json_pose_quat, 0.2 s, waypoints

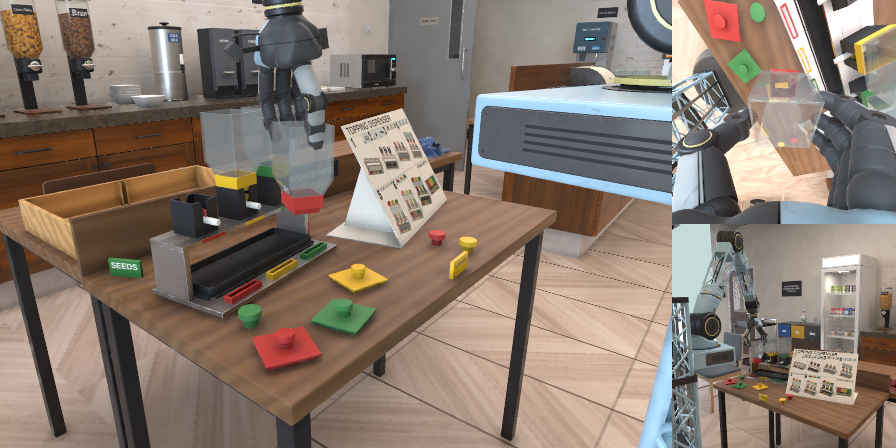R 504 252 295, 0 -14 -99, 99 -17 2, 74, tips 0 -49 175, 30 48 178, 0 48 178, -30 48 178. Base. Camera -181 686 409, 76 -56 -33, -59 -81 -1
{"arm": {"position": [0.504, 0.252, 0.295], "rotation": [0.052, 0.762, 0.644, -0.047], "gripper": 0.074, "thumb": [0.000, -0.049, 0.175], "index": [0.030, 0.048, 0.178], "middle": [0.000, 0.048, 0.178], "ring": [-0.030, 0.048, 0.178]}, "base": [0.000, 0.000, 0.000]}

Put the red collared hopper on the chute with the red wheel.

{"arm": {"position": [0.518, 0.311, 0.320], "rotation": [0.056, 0.706, 0.705, -0.042], "gripper": 0.059, "thumb": [0.000, -0.022, 0.170], "index": [0.030, 0.033, 0.176], "middle": [0.000, 0.033, 0.176], "ring": [-0.030, 0.032, 0.176]}}
